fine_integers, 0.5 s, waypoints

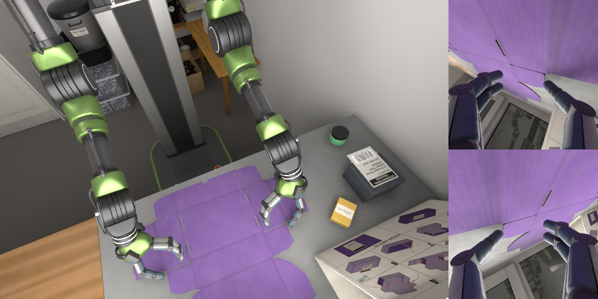R 675 -166 38, 52 47 -71, -24 88 41, 66, tips 0 -42 146, 12 41 147, -12 41 147. L 692 176 39, 48 -52 -71, 33 85 -41, 66, tips 0 42 146, 12 -41 147, -12 -41 147. Base. Camera 847 -5 753, -54 15 -83, 38 92 -8
67466,-16645,3757,-1414,24596,6386,6577,0,-4228,14575,1152,4059,14680,-1152,4059,14680,69180,17568,3877,2670,24535,-6770,6649,0,4240,14587,1152,-4119,14671,-1151,-4119,14671,0,0,0

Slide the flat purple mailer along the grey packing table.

64061,-16306,3065,-1411,24603,6371,6615,0,-4256,14576,1151,4096,14683,-1151,4096,14683,65542,16802,3221,2653,24549,-6757,6622,0,4232,14593,1152,-4107,14693,-1151,-4107,14693,4,4,2
